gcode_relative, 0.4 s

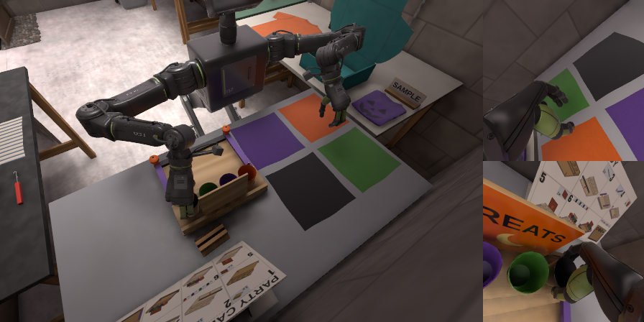R 445 -401 82, -8 -8 -99, 88 -47 -4, 54, tips 15 12 124, 23 81 125, 6 81 125, -10 43 56, -22 42 51. L 433 192 130, 0 0 -100, -100 -1 0, 40, tips 15 -19 125, 24 -74 125, 6 -75 125, -10 -41 66, -22 -39 60. Base. Camera 758 -413 725, -47 31 -83, 53 85 1

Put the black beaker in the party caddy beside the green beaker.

T1 G91 G1 X0.8 Y-0.3 Z-3.8 A0.0 B0.0 C0.0 S38.8
T2 G91 G1 X0.0 Y0.0 Z0.0 A0.0 B0.0 C0.0 S40.5
